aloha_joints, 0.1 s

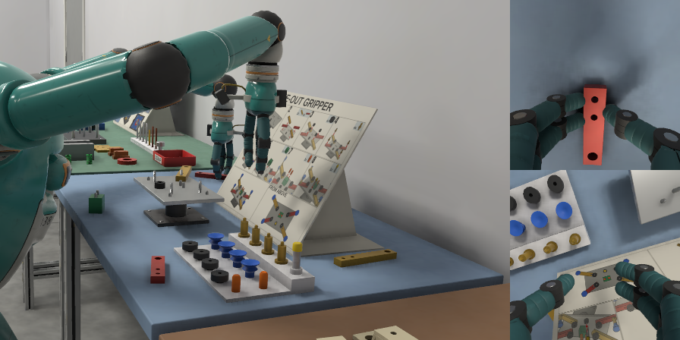R joints 126 66 -72 90 107 -102 -35, 539 -183 1007, 0 1 -100, 0 100 1, 42, tips 0 -30 146, 12 29 147, -12 29 147. L joints 118 88 -94 90 -76 81 -90, 540 399 866, 0 1 -100, -43 -90 0, 17, tips 0 16 144, 12 -17 145, -12 -17 145. Torso joints 368. Base. Camera 331 -1343 1217, 17 97 -19, 99 -16 5
[2.062, 1.540, -1.641, 1.574, -1.328, 1.409, -1.571, 0.13, 0.000, 0.016, 0.144, 0.012, -0.017, 0.145, -0.012, -0.017, 0.145, 2.202, 1.153, -1.257, 1.570, 1.863, -1.781, -0.614, 0.33, 0.000, -0.030, 0.146, 0.012, 0.029, 0.147, -0.012, 0.029, 0.147, 0.368, 0.000, 0.000, 0.000]

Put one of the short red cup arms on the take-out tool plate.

[2.070, 1.543, -1.636, 1.577, -1.326, 1.421, -1.568, 0.01, 0.000, 0.001, 0.137, 0.012, -0.004, 0.141, -0.012, -0.003, 0.140, 2.202, 1.153, -1.257, 1.570, 1.863, -1.781, -0.614, 0.33, 0.000, -0.030, 0.146, 0.012, 0.029, 0.147, -0.012, 0.029, 0.147, 0.368, 0.000, 0.000, 0.000]
